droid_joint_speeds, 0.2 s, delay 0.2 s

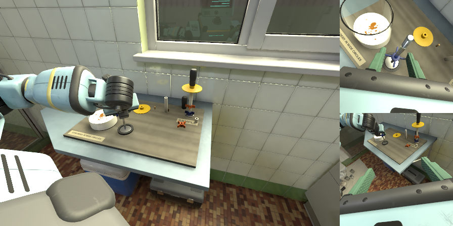R joints 89 25 -17 129 -93 85 2, 433 -57 288, 22 89 -39, 98 -21 5, 110. L joints -17 98 51 130 -128 102 109, 442 511 110, 29 64 -72, 91 -41 0, 48. Torso joints 295. Base. Camera 214 57 432, 62 54 -58, 66 -75 0

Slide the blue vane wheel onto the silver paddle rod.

[0.00, 0.00, 0.00, 0.00, 0.00, 0.00, 0.00, 0.00, -0.22, 0.07, -0.21, -0.05, -0.22, -0.23, 0.26, 0.58, 0.000, 0.000, 0.000, 0.00]
